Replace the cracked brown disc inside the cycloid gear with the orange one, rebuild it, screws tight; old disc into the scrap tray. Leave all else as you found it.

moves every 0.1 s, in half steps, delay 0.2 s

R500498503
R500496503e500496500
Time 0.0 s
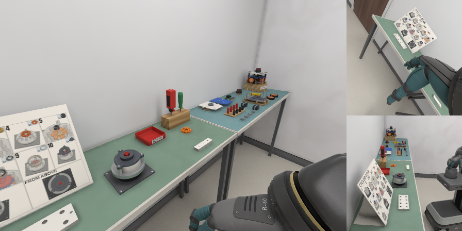C523 R519563285500600500414500552081t513490603i518589604m503590605e601553313

R500486503e500488500
R500472503e500472500
R500456503e496462499
R499442502e486464498
R499436502e480464499
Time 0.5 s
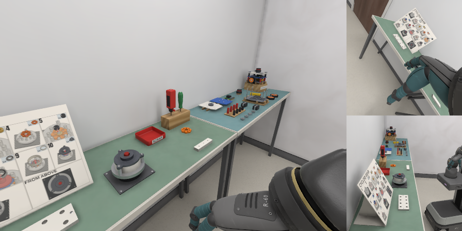C523 R519560286500600500414500552081t513490603i518589604m503590605e601549313

R500436503e480462499
R500440503e490456499
R500444503e496452499
R500446503e498448499
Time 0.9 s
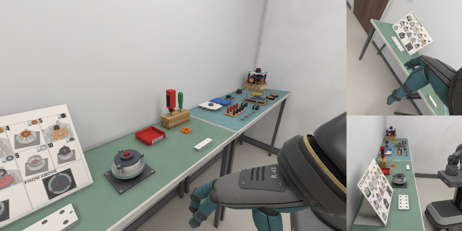C523 R519550285500600500414500552081t513490603i518589604m503590605e598543313

R502446501e500448500
R500446503e500448500
R500448503e503444500
R500448503e503444500
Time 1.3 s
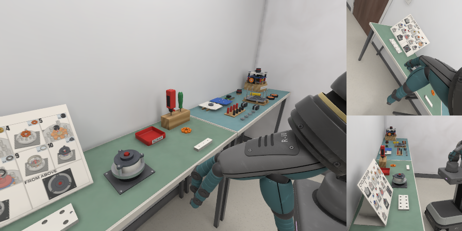C523 R519541285500600500414500552081t513490603i518589604m503590605e598534313

R500446503e500448500
R500446503e498448499
R500450503e506442500
R500460503e520430501
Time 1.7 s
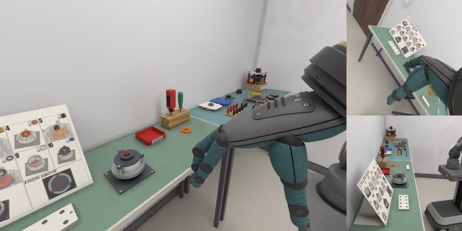C523 R519532285500600500414500552081t513490603i518589604m503590605e598525313

R500474503e520442501
hold
hold
hold
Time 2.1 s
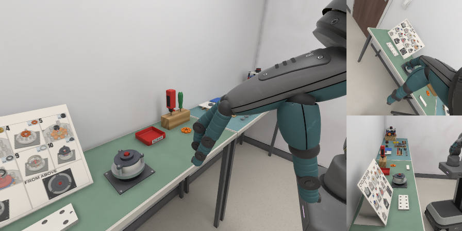C523 R519526285500600500414500552081t513490603i518589604m503590605e601515313

hold
B502501498
B510505494
B521511487
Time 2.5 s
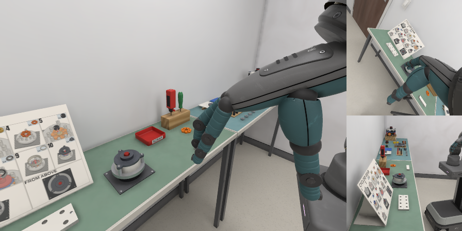C523 R519525286500600500414500552081t513490603i518589604m503590605e600515314

B532517480
R495500503 B541522475
B549525470
B555528466
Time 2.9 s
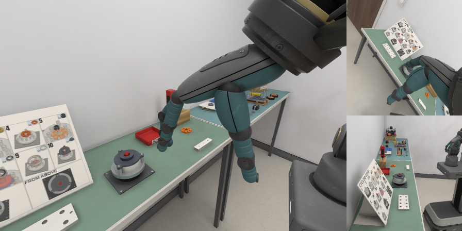C523 R503525293500600500417500556081t513490603i518589604m503590605e585515317

B559529463
B560530462
B559530463
B555528466
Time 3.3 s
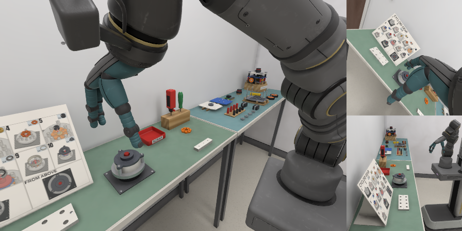C523 R472525312500600500424500565081t513490603i518589604m503590605e557515326

B550525469
B542522473
B533517479
B523512486
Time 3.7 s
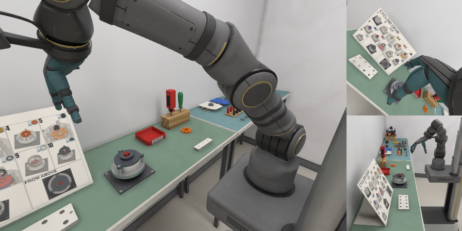C523 R449525328500600500429500571081t513490603i518589604m503590605e537515335

B512506493
hold
hold
hold
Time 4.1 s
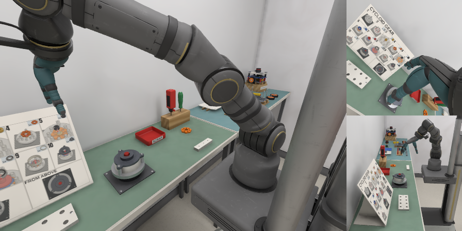C523 R439525336500600500432500573081t513490603i518589604m503590605e526515341

hold
hold
hold
R512500520500498500500
R525504542502494501500t500501500
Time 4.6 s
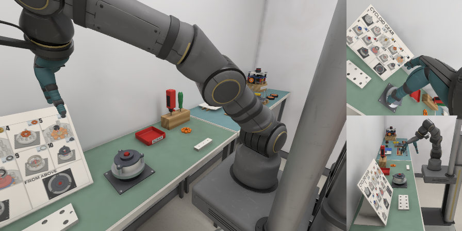C523 R439525336500600500432500573081t513490603i518589604m503590605e526515340

R545512573500490503500i500499500m500499500
R560524596502486504500t501500500i500499500m500499500
R567532610502486504500t500500501m500499500
R571538614502484504500m500498500
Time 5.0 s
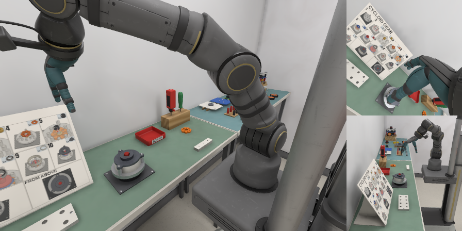C523 R444526343499600500429499571081t513491603i518588605m503589605e540503345

R571540614502486504500i500499500
R571540614500488506500t500502501i500499501
R570540612500490506500
R570540612502490507500i500499501m500499500
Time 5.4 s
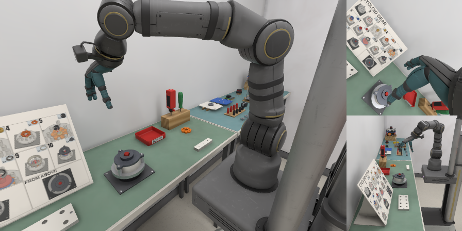C523 R455532362495600501423496564081t513491603i518587604m503587605e559495360

R570542612502492507500
R570542612503494508500e588514567
R569542614502498510500t500505501i500497501m500498500e584520559
R567544612502498510500t500501500i500499500e579524549
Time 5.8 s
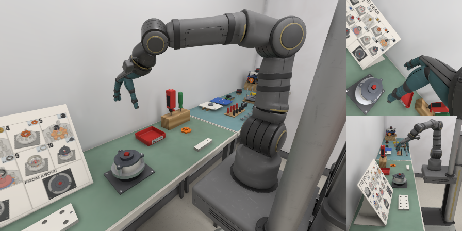C523 R466538379491600502420492560081t513492604i518586605m503587605e571495369

R567546612502500510500t500504501e575528535
R567548610501504511500t500499500m500499500e570528526
R567548610501506511500e565528516
R565548608502508513500t500500499m500499500e559526508
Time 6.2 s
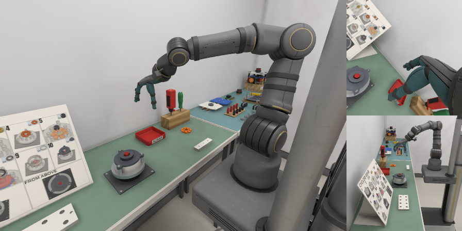C523 R478547400484599503420485559075t513495605i518582606m503585605e588500379

R564550610502510513500t500502500i500504499m500499500e550522500
R564552610504512514500t500509501i500501500m500497500e541518495
R564554610503514515500t499500500i500501499m500499500
R565554608503516515500t500504501m500498500
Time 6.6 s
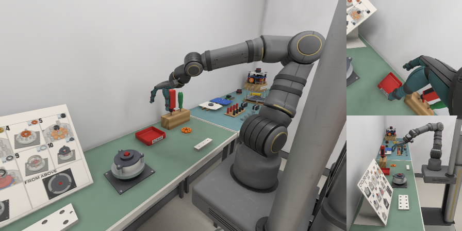C523 R489555418477597505425479562074t513496605i518582606m503584605e597504380

R564556607504518517500t500497499i500503499m500499500
R562560606504520517500i500502498
R561566602504522517500i500502498
R559572598504522517500t500499500i500502499
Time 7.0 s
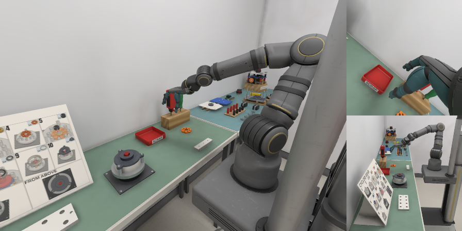C523 R500565437468594509433471568070t513499605i517581607m503582605e597503378

R552566584505520515500i500503498e365460492
R543554573508518515500t500501500e414484524
R536546562510518513500t500502500i500507498m500499500
R531552550507518511500t500501500
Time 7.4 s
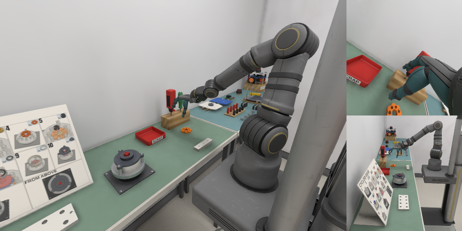C523 R509577452461591515445464575071t513497605i517579607m503582605e578497377

R524562536503516508500i501503498
R514550520503512505500i501501499
R508530509
hold
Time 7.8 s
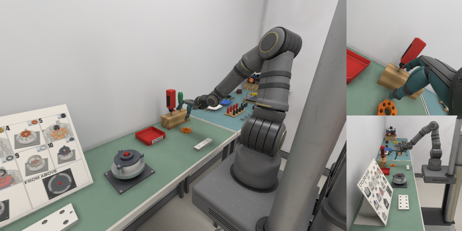C523 R513584460456587521454458578071t513498605i517582606m503581605e580500385

Ri500503498
Rt500501500i500505499m500499500
Rt500510501i500501500m500496500
R497500503t500499500i500503498m500501500
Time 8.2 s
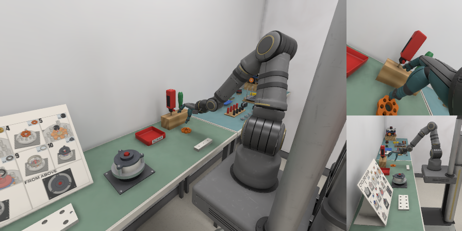C523 R514588461456587524456456579070t513498605i518580607m503581605e580502389

R492500509t500497500i500501499m500501500
R487500515i500501499
R483500520i500502498
R483502520498500499500i500503498
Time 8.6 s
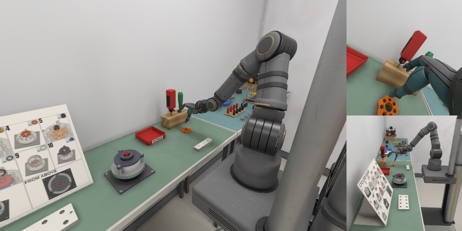C523 R514588462456587524457456579069t513499605i518580607m504580605e580502390

R484500518i500504498
R484500515t500506501i500503499m500498500
R484500515t500517501i500497501m500494500
R485500514t501526500i500490501m500491500
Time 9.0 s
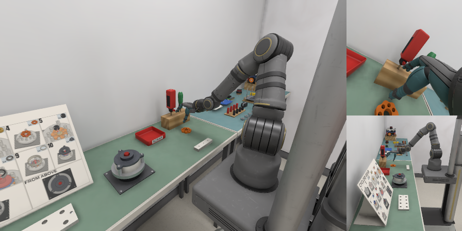C523 R511588465456587523456457579070t513498605i517579607m504580605e580504393

Rt501521499
R499498502t500486498i501509496m500506500
R513494488t499478499i500511497
R530486471498496496500t499488499i500502498m500499500e507480458
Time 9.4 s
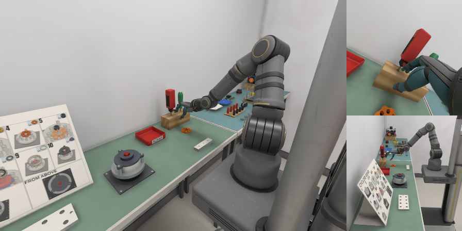C523 R509588467456587523456457579038t514521605i517570608m504572605e579504394

R550470451496490489500t500494499i501505499m500500499e514468425
R558462442493486481500t500497500m500501500e504460403
R548454449493486478500t500496500e485462398
R536458457490486478500e492474414
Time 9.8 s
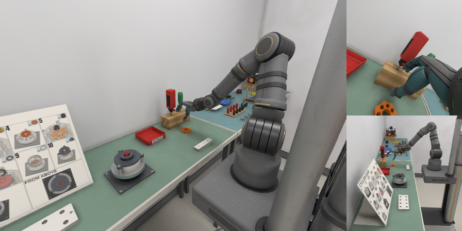C523 R514585461458589521452459578062t513502605i518577605m504577605e581500384

R529454467490488481500t500499500i499500500m500499500e514488431
R514436480493488481500t500501500i499498500m500499500
R498412496494488479500t500506501i500495501m500498500
R478400510492488475500t500500499i500499500m500499500
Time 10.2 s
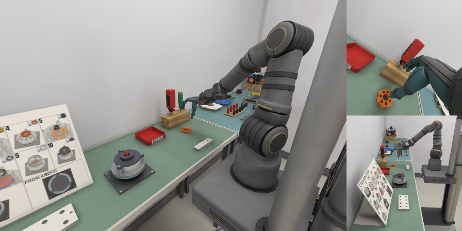C523 R521577454468594513442470575067t513499605i518579605m503579605e581496371

R460396529489490472500t500504500i500496500m500498500
R447396547489492472500t500499499i500501500m500499500
R434408568490494475500
R426426584491496477500t500499500i500501500
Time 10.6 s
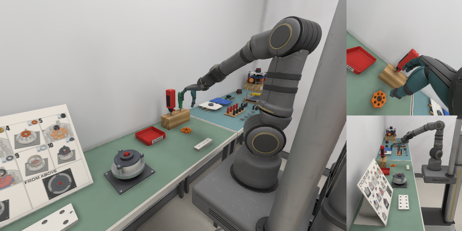C523 R517560456480598508433481572061t513503605i518575605m504577605e571495367

R420450597493496478500t500501500m500499500
R423474597494498482500i500501500m500499500
R437498580496498486500t500505500i500499500m500498500
R456512557497500492500t500501500i500499500m500499500
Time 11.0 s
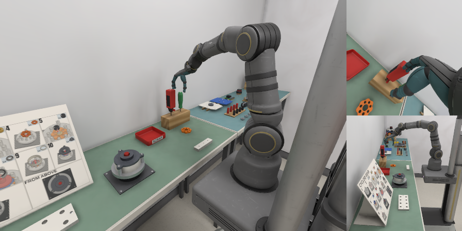C523 R505548469495600501429495571061t513502604i518576606m504576605e549500380

R476512532
hold
Rt500499500
hold
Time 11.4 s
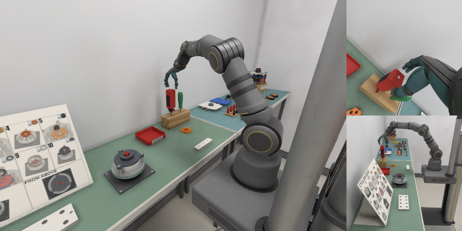C523 R498550479500600499429501571059t513504604i518575606m504575605e541506388

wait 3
R502498501
hold
hold
R519494487503498505500t500499500i500501500m500501500
R537490472507498514500t500498500i500502500m500502500
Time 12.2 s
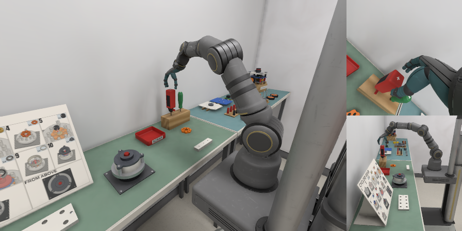C523 R498549479500600499429500571059t513504605i518575606m504575605e541506388

R561494447509498523500
R571508432509500529500t500498500i500502500m500502500
R563538435509502529500
R547568448508504528500t500498500i500502500m500502500
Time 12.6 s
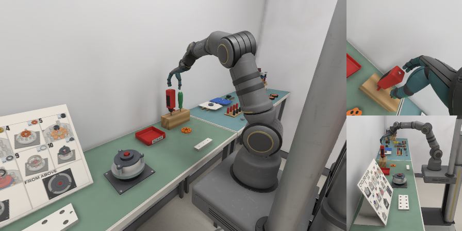C523 R506549472489599504429489570063t513502605i518577606m504577605e552499379

R529602467507508529500t500498500
R520624480508514531500t500497500i500502500m500502500
R513636488510522532500t500498500
R512636492510526532500m500502500
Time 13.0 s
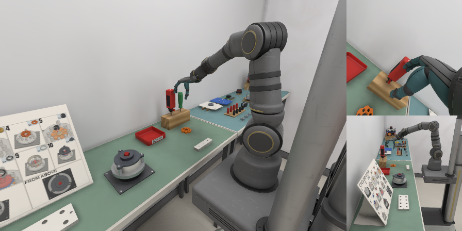C523 R511563465471595510435473571067t512499605i518579606m503579605e561496373

R511620496511528528500t500499500i500501500
R510596501510524522500
R507560504508518512500
hold
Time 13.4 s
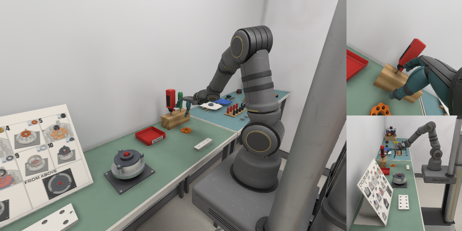C523 R512584463458588520452459578070t512498604i518581606m503581605e553499380

R500508503
hold
hold
hold
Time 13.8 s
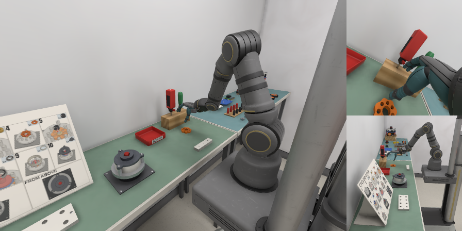C523 R513588464457587524456457579071t512498604i518581606m503581605e551500382

R493500505
R487500510
R483500514
R483500517
R484500515e482510506
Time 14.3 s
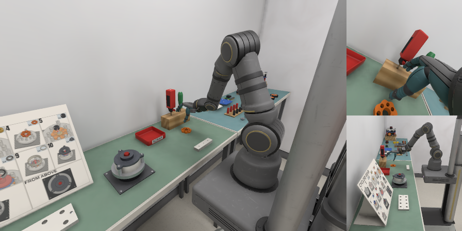C523 R511588465457587524456457579071t512498604i518581606m503581605e550501383

R484498515500500503500
R488500511i500503499
R496500505
R509496492
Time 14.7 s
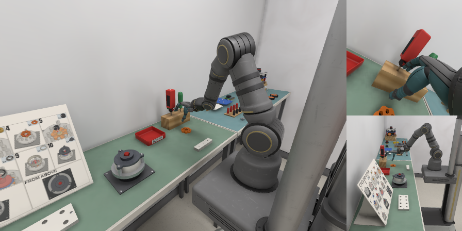C523 R509588467456587523456456579070t512498604i518579606m503581605e547502384

R523490480500500497500t500501500i500501500
R532470475497502492500m500499500
R533450473493502484500t500502500i500498500m500498500
R524432481490500478500t500504501i500497500
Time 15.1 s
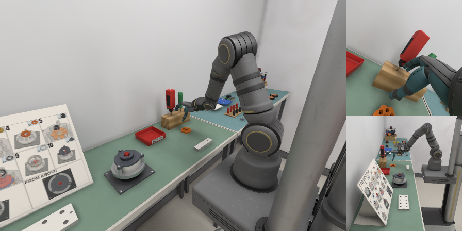C523 R512586465457587523456457579070t512498605i518580605m503581605e551500381

R515422492488498477500t500501500i500499500
R507416504491498477500t500501500m500499500
R501414511493498478500t500501500i500498500
R496414517493496478500t500499500i500499500
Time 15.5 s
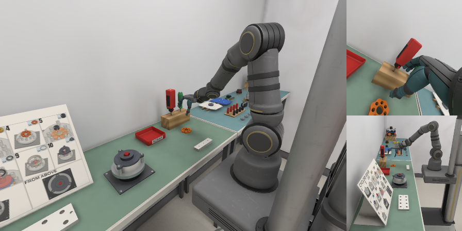C523 R515574462468593517451468581066t513500605i518579605m503579605e563496372

R494416519491494479500t500503500i500498500m500498500
R485414527490492478500t500501500i501500500
R472410539488486474500t500504500i500497500
R450420555488480471500t500510500i500492500m500496500
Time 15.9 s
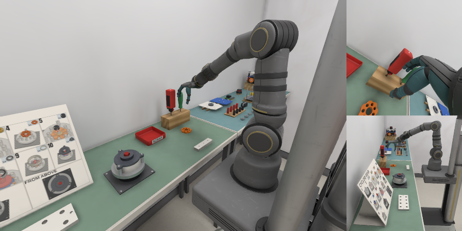C523 R514559465479597512445478580062t513502605i518577605m504577605e565495370

R429446568486474470500t500501500i500499500m500499500
R420474569488472474500
R424496559491474479500
R447506541495480488500
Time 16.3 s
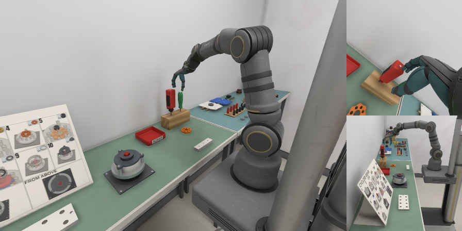C523 R504549475495600503432494573057t513506605i518574605m504575605e550500382

R471506522
R489502509
hold
hold
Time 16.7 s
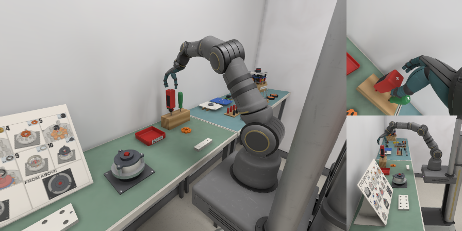C523 R498550480500600500426501567059t512504605i518575605m504576605e544507391

hold
R500508500498502499500t500501500i500499500m500499500
R500518500t500506500i500495500m500497500
R500534500497502497500t500499500i500499500m500499500
R500544500t501508500i500494500m500496500
R500548500t500500499i500499500m500498500
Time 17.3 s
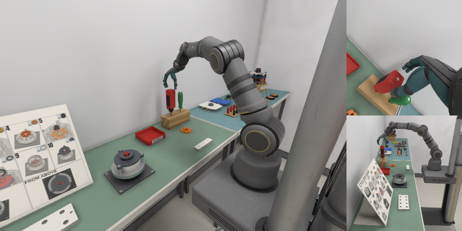C523 R498551480501600499426501567054t513507605i518572605m504574605e543507390

R500546500t500505500i500496500m500498500
R500532500t500498500i500502500
R499520502t500498500
Ri500502500
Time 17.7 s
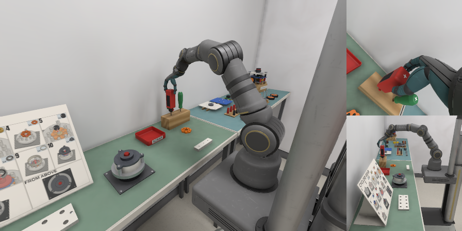C523 R498559480501600498426502568049t513509605i518569605m504572605e542507391

hold
hold
Rt500502500i500498500m500497500
Rt500505500i500496500m500495500
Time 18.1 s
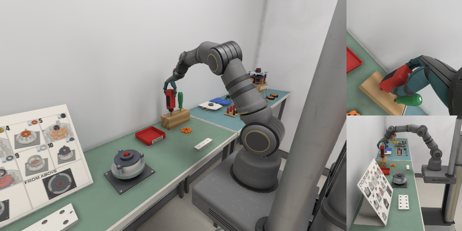C523 R497561480501600498426502568052t513507605i518571605m504572605e542508391

Ri500496500m500495500
Rt500504500i500495500m500495500
Rt500504500i500495500m500495500
Rt500504500i500495500m500495500
Rt500499500i500494500m500499500
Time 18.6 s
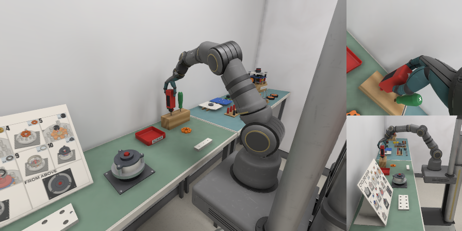C523 R497561480501600498426502568041t513512605i518566606m504566605e542508391

Rt500507499i500496499m500498499
Rt501522495i499488497m500493498
Rt503535489i499481494m500489496
Rt504536487i499478493m500488496
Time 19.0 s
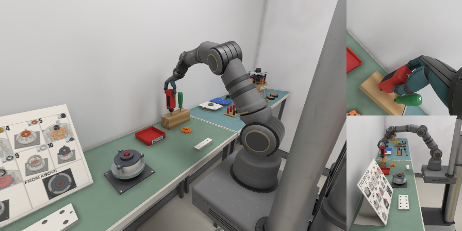C523 R497561480501600498426502568038t513512605i518563605m504564605e542508391

Rt504536487i500476493m500486496e488504495
R502500501e474510491
Re461514487
Re455520488
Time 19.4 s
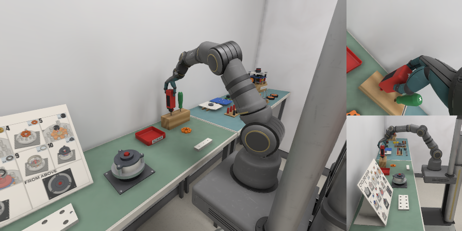C523 R497561480501600498426502568036t513515604i518563605m503563605e541508390

Re452524488
Re451530490
R500500500e450534491
Re448538493
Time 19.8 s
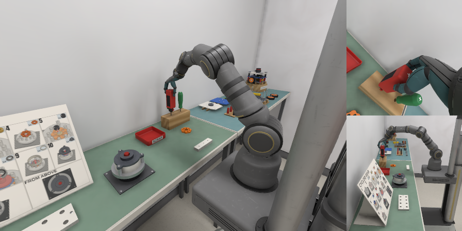C523 R497561480501600498426502568036t513515604i519563605m503563605e533512388

R500484500e461530496
R500458500e483516501
R502426501
R503404500
